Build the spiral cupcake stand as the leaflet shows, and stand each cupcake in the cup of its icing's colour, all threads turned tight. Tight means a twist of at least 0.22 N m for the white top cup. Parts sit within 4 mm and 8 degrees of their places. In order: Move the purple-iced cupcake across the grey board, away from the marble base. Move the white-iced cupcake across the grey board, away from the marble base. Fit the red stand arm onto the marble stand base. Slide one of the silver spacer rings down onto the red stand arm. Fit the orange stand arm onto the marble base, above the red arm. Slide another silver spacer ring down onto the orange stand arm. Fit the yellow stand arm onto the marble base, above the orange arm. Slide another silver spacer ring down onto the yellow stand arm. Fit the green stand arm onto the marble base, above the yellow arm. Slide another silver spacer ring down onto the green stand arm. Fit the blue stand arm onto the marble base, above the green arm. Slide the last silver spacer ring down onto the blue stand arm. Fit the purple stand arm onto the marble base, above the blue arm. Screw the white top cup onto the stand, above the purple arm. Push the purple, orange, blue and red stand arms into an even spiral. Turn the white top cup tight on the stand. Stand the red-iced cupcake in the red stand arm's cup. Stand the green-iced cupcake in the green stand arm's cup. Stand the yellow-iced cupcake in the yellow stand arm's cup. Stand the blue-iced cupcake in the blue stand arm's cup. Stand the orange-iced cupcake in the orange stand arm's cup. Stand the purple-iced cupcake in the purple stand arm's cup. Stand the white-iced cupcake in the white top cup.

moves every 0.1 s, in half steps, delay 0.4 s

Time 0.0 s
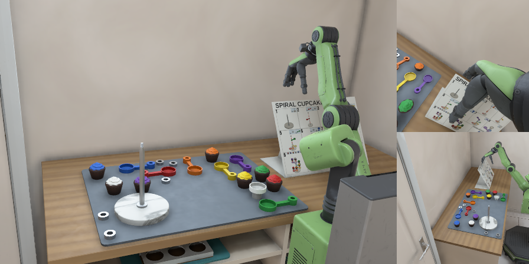C519 R593583611500600500463500593096t515488623i521606624m504606625r487607622e616594550

hold
E490503
E466510
E432520
E401529
E383535
E383535
E400530
E433520
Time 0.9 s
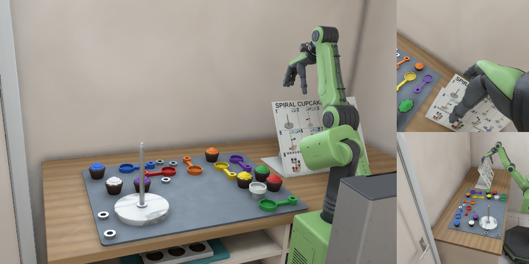C519 R593583611499600500463500593096t515488623i521606624m504606625r487607622e616594550

hold
hold
hold
hold
hold
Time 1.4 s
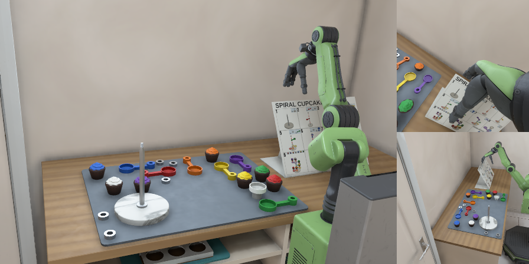C519 R593583611499600500463500593096t515488623i521606624m504606625r487607622e616594550

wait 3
Ri501500500r500487501
Ri502500500m501500500r500460494
Rm502500500r502439468
Rm502500500r503448451
Ri501500500r503474452
hold
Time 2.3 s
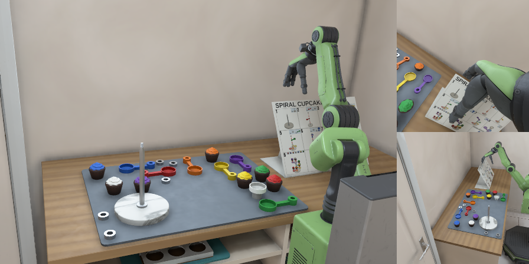C519 R593583611499600500463500593096t515488623i522605624m504606625r487591622e616594550

Rr500501490
Rr500500497
R500496500r500500499e500496500
R500488500e500488500
R500478500e500480500
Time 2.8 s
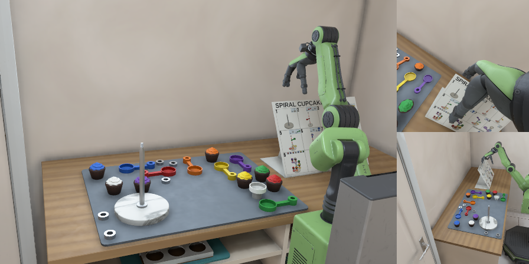C519 R593583611499600500463500593096t515488623i524605624m506606625r490540567e616594550

R500470500e500470500
R500460500e503456492
R500452500e508438479
R500444500e510432473
R500446500e505442484
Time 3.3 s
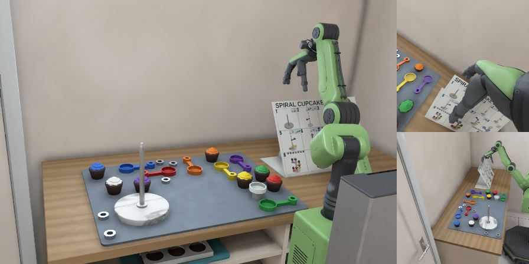C519 R593579611499600500463500593096t515488623i524605624m506606625r490540566e616589550

R498450502e500452496
R498454504e500458500
R498456502e500458502
R500452500e500456498
R500450500e500454498
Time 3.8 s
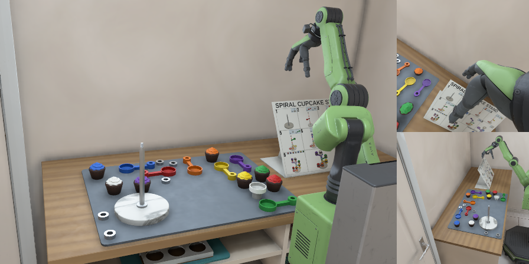C519 R593564611499600501463499593096t515488623i524605624m506606625r490540566e618573546

R500452502e500456500
R500454502e500456500
R500454502e500458502
R500452500e500456498
R500454500e500456500
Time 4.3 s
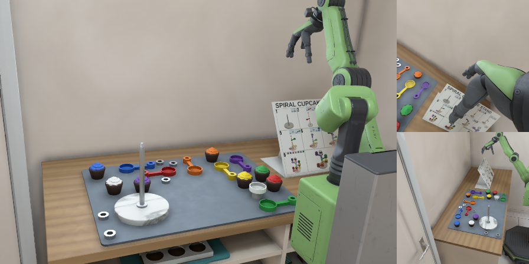C519 R593553611499600501463499593096t515488623i524605624m506606625r490540566e618561546

R500454502e500456500
R498452502e500454498
R498452502e500454498
R500452500e500456498
R500452500e500456500
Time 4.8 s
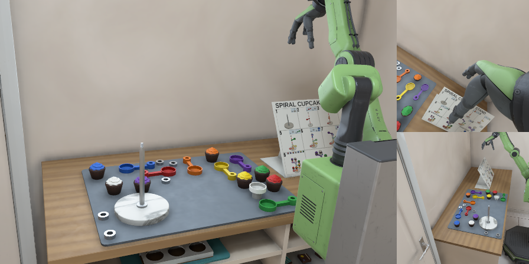C519 R593540611499600500463499593096t515488623i524605624m506606625r490540566e618549546

R500458502e497464510
R500468502e487488533
R498480502e490496525
R498492502e497494508
Re500496498
